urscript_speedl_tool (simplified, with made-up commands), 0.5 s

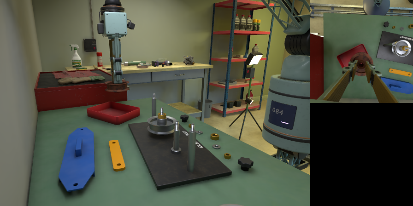R -157 131 846, 1 100 -1, 36 -1 -93, 31. Camera 314, 0 28 96, 100 0 0

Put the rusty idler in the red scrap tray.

speedl(in_tool([-0.013, -0.059, 0.121, 0.01, 0.00, 0.14]), a=5)
rq_move(255)
